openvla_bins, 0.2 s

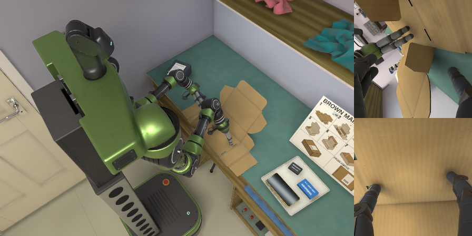R 255 93 1539, 21 48 85, -58 -64 50, 115, tips 0 -64 149, 12 62 150, -12 74 147. L 169 -79 1596, 64 75 -14, 39 -16 91, 115, tips 0 67 147, 12 -65 147, -12 -65 147. Base. Camera 2121, -11 -56 -82

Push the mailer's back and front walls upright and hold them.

118 117 105 130 128 128 220 128 126 128 128 130 129 128 128 128 128 128 128 128 129 127 255 128 128 128 128 125 127 128 125 127 128 128 128
